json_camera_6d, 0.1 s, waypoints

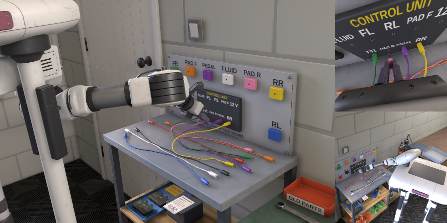R 149 29 1361, 61 48 63, 61 23 -76, 11. Camera 572, -7 -94 -34
{"arm": {"position": [0.149, 0.029, 1.361], "rotation": [0.515, -0.844, 0.153, 0.607, 0.233, -0.760], "gripper": 0.011}}

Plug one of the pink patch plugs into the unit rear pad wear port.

{"arm": {"position": [0.162, 0.025, 1.370], "rotation": [0.514, -0.845, 0.149, 0.605, 0.233, -0.762], "gripper": 0.000}}
